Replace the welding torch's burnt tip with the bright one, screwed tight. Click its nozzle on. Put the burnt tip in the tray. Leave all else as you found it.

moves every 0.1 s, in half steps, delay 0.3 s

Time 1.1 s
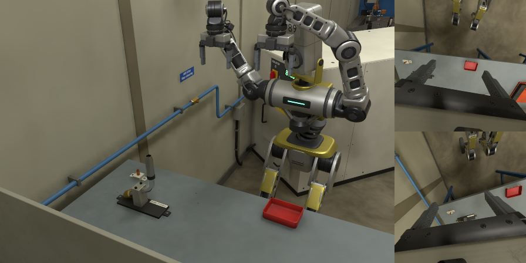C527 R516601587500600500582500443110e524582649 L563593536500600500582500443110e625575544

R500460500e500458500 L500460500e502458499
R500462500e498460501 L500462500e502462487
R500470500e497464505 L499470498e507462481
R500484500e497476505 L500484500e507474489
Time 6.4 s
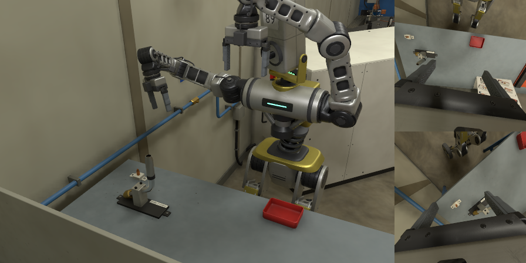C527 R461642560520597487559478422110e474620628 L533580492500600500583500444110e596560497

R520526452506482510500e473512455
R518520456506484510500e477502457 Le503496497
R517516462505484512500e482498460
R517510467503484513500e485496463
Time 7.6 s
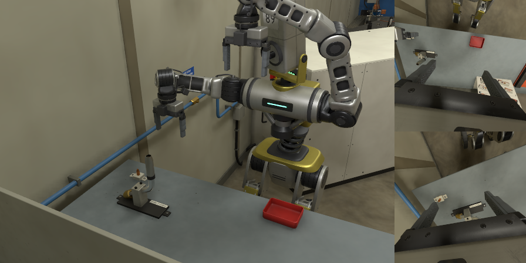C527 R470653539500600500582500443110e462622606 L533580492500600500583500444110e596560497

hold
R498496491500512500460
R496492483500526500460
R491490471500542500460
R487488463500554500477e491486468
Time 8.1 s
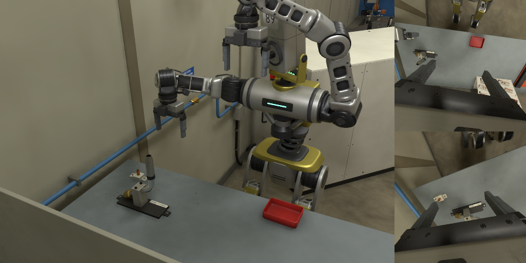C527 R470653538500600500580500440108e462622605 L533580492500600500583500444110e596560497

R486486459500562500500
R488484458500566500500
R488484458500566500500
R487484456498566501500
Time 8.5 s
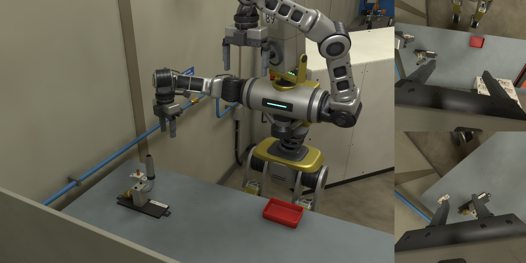C527 R467650531500600500552500415054e460620598 L533580492500600500583500444110e596560497

R487484456498566501500
R487484456500566500500e499480459
R487484456500566500500e502472462
R487484456500566500500e503472463
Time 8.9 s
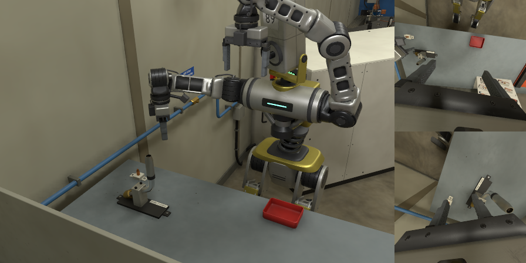C527 R465646521500600500505500400054e458617589 L533580492500600500583500444110e596560497

R487484456500566500500e505474462
R487484456498566501500e507470465
R487484456498566501500e509472464
R487484456498566501500e509478461
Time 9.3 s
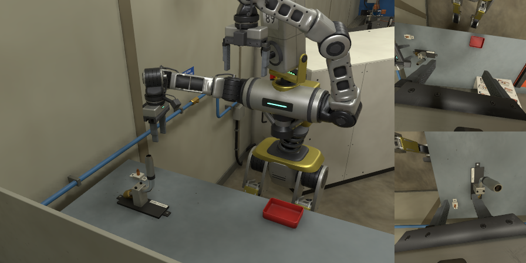C527 R462643512500600501456501410054e459611580 L533580492500600500583500444110e597560497

R487486456500566500500e510482460
R487484456500568500500
R487484456500568500500
R488484458498566501500
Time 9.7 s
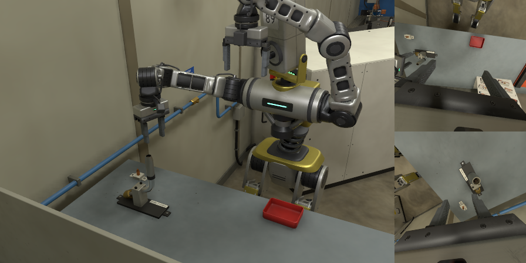C527 R459640502500600500418500442054e461606571 L533580492500600500583500444110e596561497

R489488459498566501500
R490496464500564500500
R492512475500562500500
R495524488498556501500
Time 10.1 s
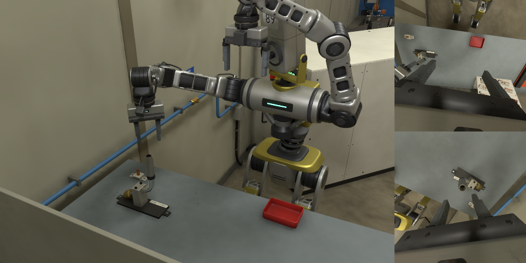C527 R456636493500600500401500490054e464603562 L533580492500600500583500444110e596561497

R497526497498544501500
R500520500500530500500
R500512500500518500500
R500506500500508500500
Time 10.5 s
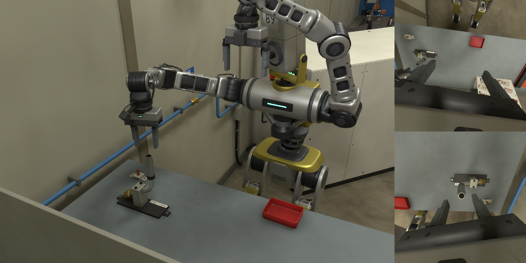C527 R455640490500600500405500530054e465604559 L533580492500600500583500444110e596561497

hold
R500502500500502500500
hold
hold
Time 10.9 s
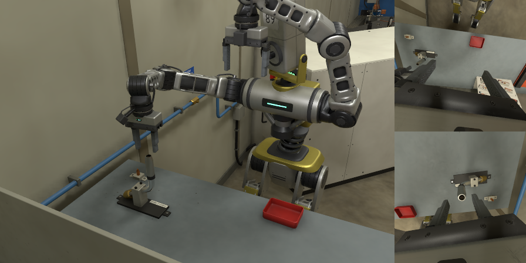C527 R455642490500600500408500538054e464605559 L533580492500600500583500444110e596561497

hold
R501516504
R502534509
R501548510
R499554508
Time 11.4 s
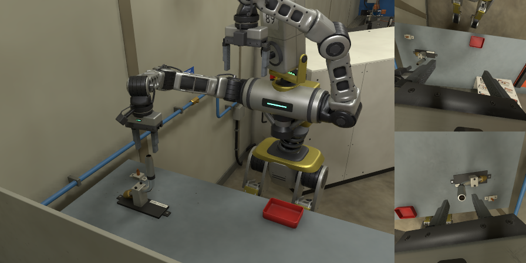C527 R455642490500600500408500539054e464605560 L533580492500600500583500444110e596561497

R500556506
R500552503e494514508
R500544500
R500534500
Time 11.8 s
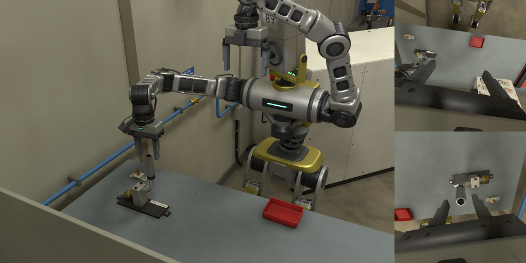C527 R455653492500600500408500539054e462610563 L533580492500600500583500444110e596561497

R500520500
hold
hold
hold
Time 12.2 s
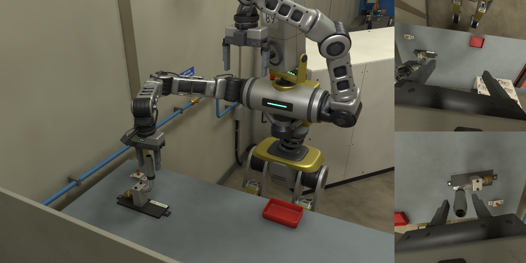C527 R455662492500600500408500539054e461613564 L533580492500600500583500444110e597560497

R500498500500500500460
R500498500500500500460
R500500500500500500461
hold
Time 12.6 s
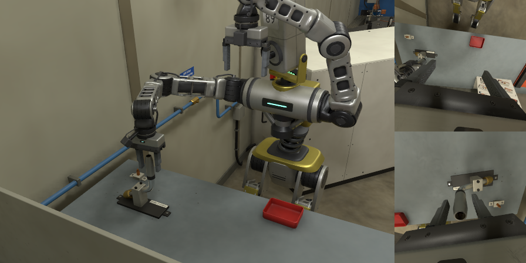C527 R455662492500600500408500539039e461613564 L533580492500600500583500444110e597560497

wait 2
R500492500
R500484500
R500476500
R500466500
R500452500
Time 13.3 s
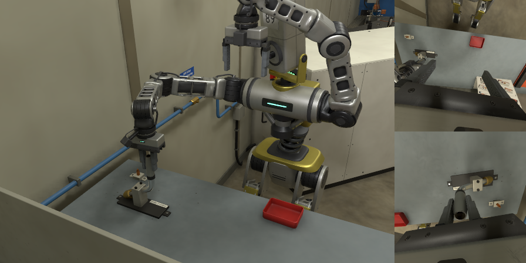C527 R455662492500600500408500539027e461612564 L533580492500600500583500444110e597560497

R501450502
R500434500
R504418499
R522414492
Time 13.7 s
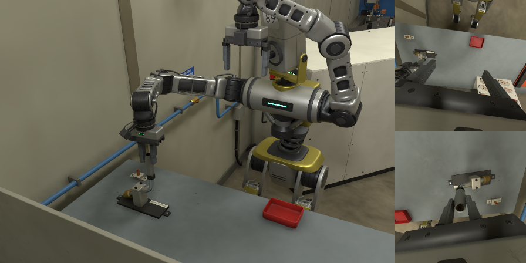C527 R455652492500600500408500539028e462609563 L533580492500600500583500444110e597560497

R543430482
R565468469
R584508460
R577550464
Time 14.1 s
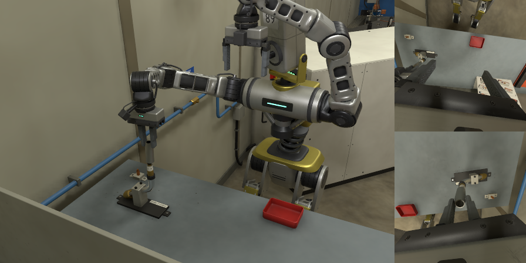C527 R459636490499600500408500539026e465602559 L533580492500600500583500444110e596560497

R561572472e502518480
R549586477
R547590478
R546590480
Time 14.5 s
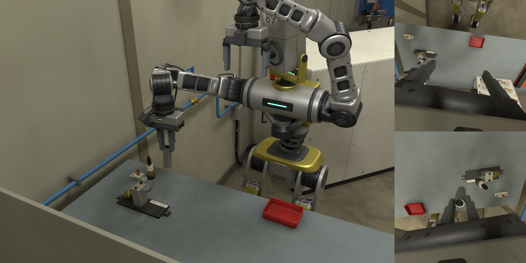C527 R475644483500600500408500539024e467603553 L533580492500600500583500444110e597560497

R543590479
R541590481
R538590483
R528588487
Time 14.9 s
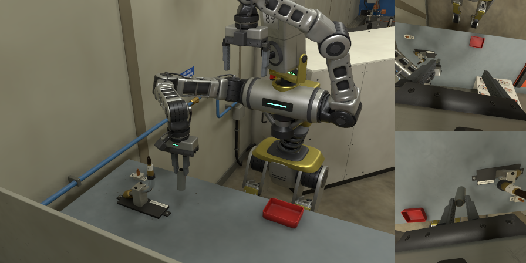C527 R485664478500600500408500539024e467611548 L533580492500600500583500444110e596560497

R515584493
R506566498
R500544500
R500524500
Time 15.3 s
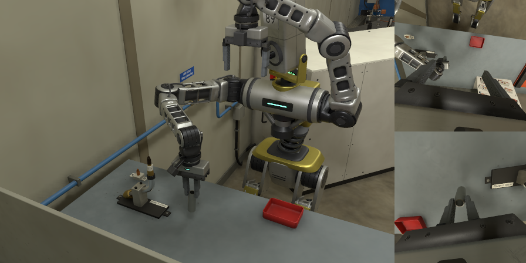C527 R491683475500600500408500539024e468620543 L533580492500600500583500444110e596560497

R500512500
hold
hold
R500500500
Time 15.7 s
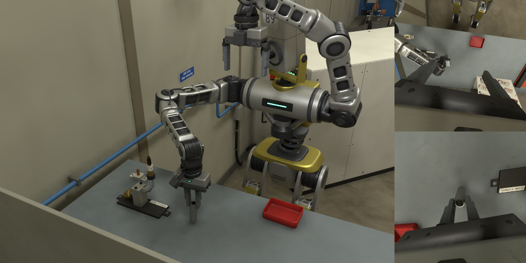C527 R491690475500600500408500539024e468623543 L533580492500600500583500444110e596560497

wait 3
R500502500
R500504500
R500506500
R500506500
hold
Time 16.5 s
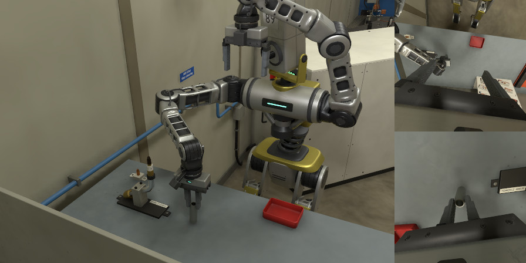C527 R491690475500600500408500539024e468623543 L533580492500600500583500444110e596560497

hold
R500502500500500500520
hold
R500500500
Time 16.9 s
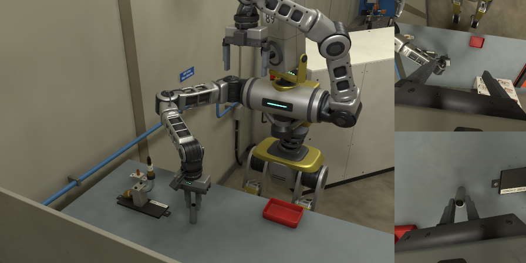C527 R491691475500600500408500539024e468624543 L533580492500600500583500444110e596560497

hold
hold
hold
R500496500
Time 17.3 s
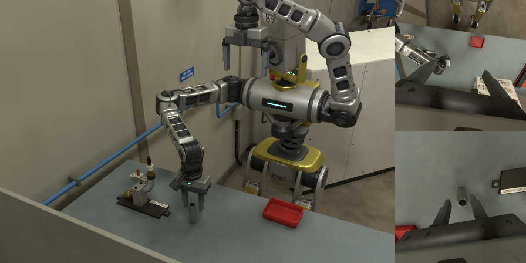C527 R491692475500600500408500539044e468624543 L533580492500600500583500444110e596560497

R500482500
R498462501e500476503
R498438501500502500500e500466506
R497420503500506500500e501458507
R487412506500522500500
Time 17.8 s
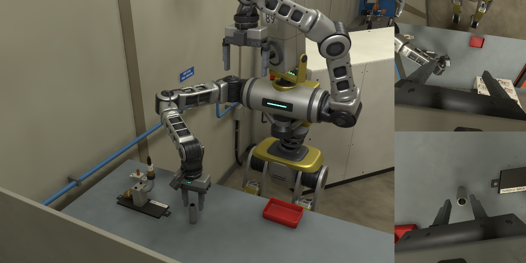C527 R491689475500600500408500539044e468621543 L533580492500600500583500444110e596560497

R476412512502538499500
R468420514502552499500
R463430515500560500500
R465434517500562500500
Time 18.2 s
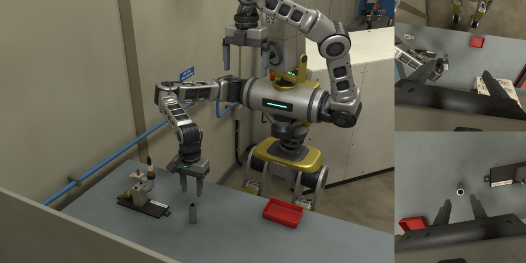C527 R489672476500600500413500549044e468612546 L533580492500600500583500444110e596561497

R463434518500562500500
R462434517500562500500
R462436517500562500500
R460442518502562499500
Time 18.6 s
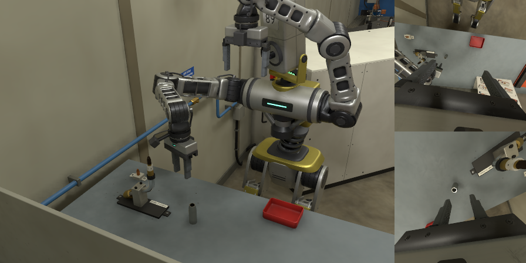C527 R481656480500600500443501582044e467606551 L533580492500600500583500444110e596561497

R454450520503562500500
R447462524501562502500
R441474526500562500500
R436488530500564500500
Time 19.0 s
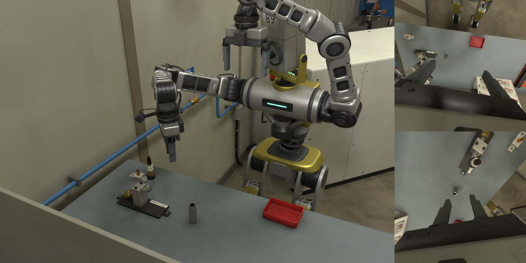C527 R473642484500600500486500599044e467601555 L533580492500600500583500444110e596561497

R438500529500562500500
R457520521500558500500e493500519
R477536509500552500500
R491538502500538500500
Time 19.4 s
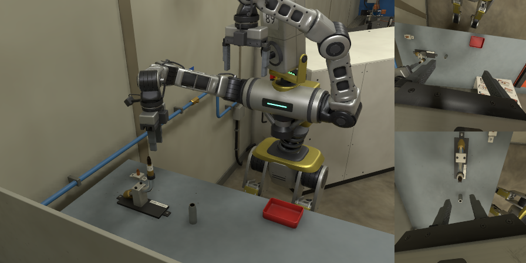C527 R460638490500600500534500594044e466600560 L533580492500600500583500444110e596561497

R497532500500526500500
R500520500501516502500
R500510500500508500500
hold
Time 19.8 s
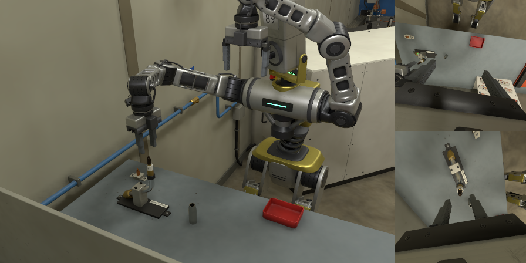C527 R455645492500600500563500577044e464602563 L533580492500600500583500444110e596561497

R501502502500502500500
hold
R500500500
hold
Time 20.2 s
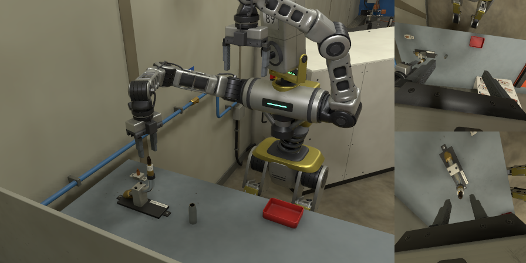C527 R455647492500600500568500573044e464602563 L533580492500600500583500444110e596561497

hold
R500506500500504500480
R500514500500512500500
R498522501500518500500
R498526501500522500500
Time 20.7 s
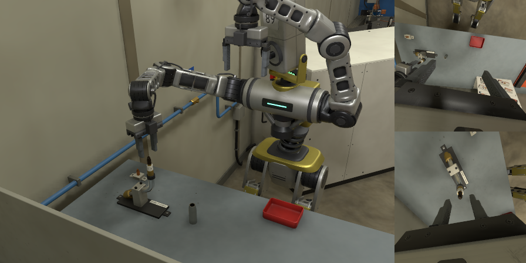C527 R455647492500600500569500572042e464602563 L533580492500600500583500444110e596561497

R500526500500524500500
R500524500500524500500
R500520500500518500500
R498514501500512500500
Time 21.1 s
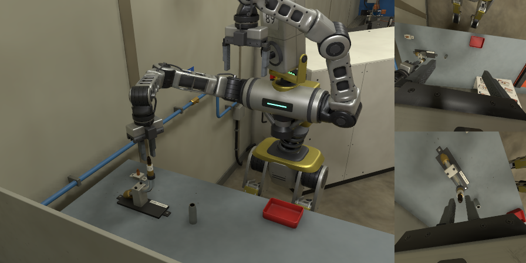C527 R455652492500600500579500561024e463604563 L533580492500600500583500444110e596561497

R500506500500506500500
R500502500
hold
hold
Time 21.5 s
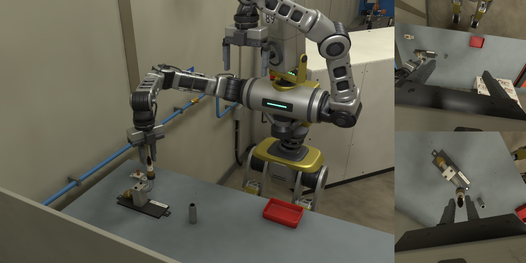C527 R455655492500600500585500552024e463605564 L533580492500600500583500444110e596561497

R500500500500500500476
hold
hold
hold
hold
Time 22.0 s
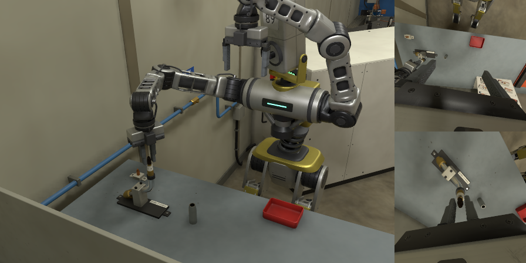C527 R455656492500600500585500552011e463605564 L533580492500600500583500444110e596561497

hold
R502500499500486500500
R502502499500470500500
R502502499500452500500
R502502499500436500500
R502502499500418500500
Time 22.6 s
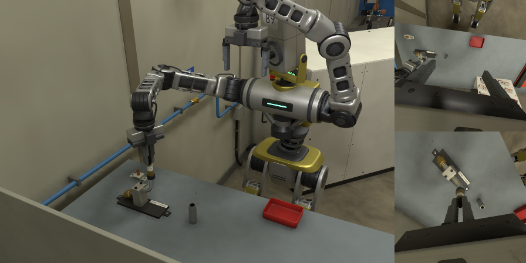C527 R455656492500600500579500561011e463605564 L533580492500600500583500444110e596561497

R502502499500404500500
R502502499500398500500
R503502500500398500500
R503502500500398500500e500500503
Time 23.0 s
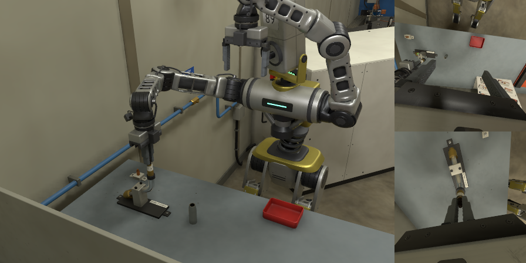C527 R455656492500600500533500594011e462607563 L533580492500600500583500444110e596561497

R503502500500396500500
R503502500500396500500
R503500500500398500500
R501502502500398500500
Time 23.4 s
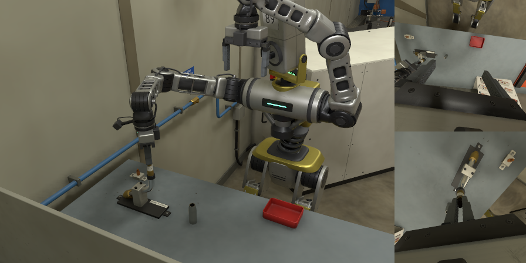C527 R455655492500600500459500591011e462608563 L533580492500600500583500444110e596561497

R501502502500396500500
R501502502500396500500
R501502502500398500500
R500502503500398500500e500500503
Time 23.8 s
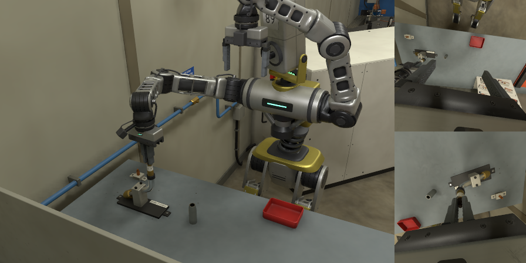C527 R455655492500600500407500537011e462610563 L533580492500600500583500444110e596561497

R500502503500398500500
R500502503500400500500
R500500503500400500500
R500502503500398500500
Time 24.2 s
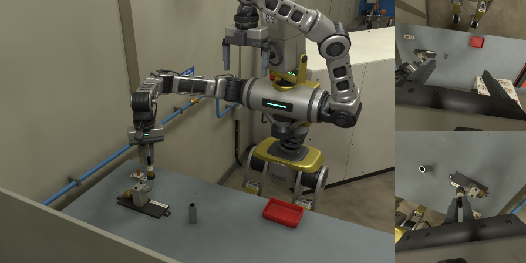C527 R455655492500600500407500462011e462610563 L534580492500600500583500444110e596561497

R498502501500398500500
R498502501500398500500
R498502501500398500500
R498502501500398500500e500498503
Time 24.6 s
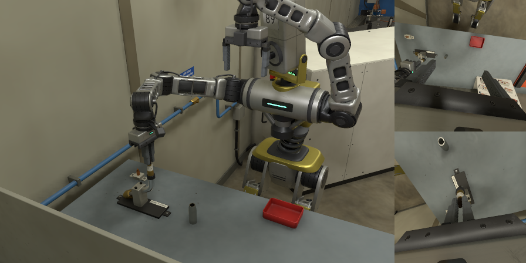C527 R455655492500600500459500409011e461612563 L533580492500600500583500444110e596561497

R498502501500398500500
R497502500500400500500
R497500500500400500500
R497502500500398500500
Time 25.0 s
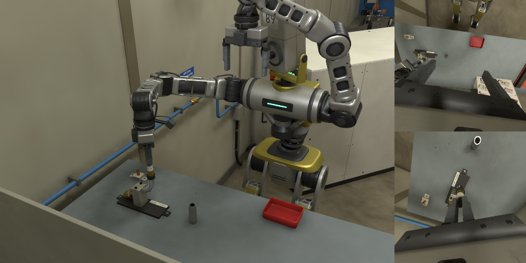C527 R455655492500600500533500406011e461612563 L534580492500600500583500444110e596561497

R499502498500404500500
R499502498500440500500
hold
hold
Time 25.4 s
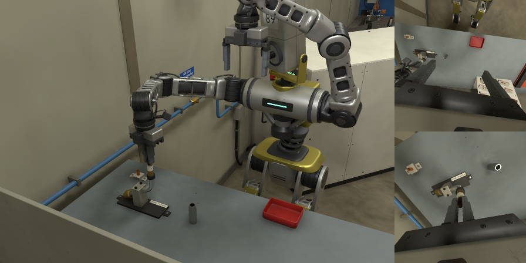C527 R455655492500600500588500453011e461613563 L534580492500600500583500444110e596561497

hold
R499502498500500500511
hold
hold
hold
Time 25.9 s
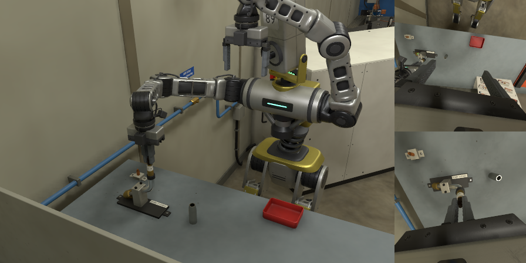C527 R455655492500600500592500461011e461614563 L534580492500600500583500444110e596561497

R502498499500524500500
R502498499500568500500
R500500500500598500500e501490504
R500500500500606500500
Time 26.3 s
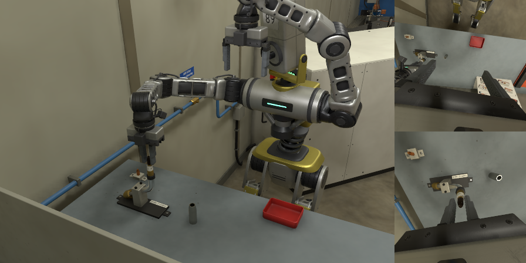C527 R455656492500600500591500460022e461614562 L533580492500600500583500444110e596561497

R500498500498606501500
R500500500500608500500
R498500501500608500500
R500500500500608500500
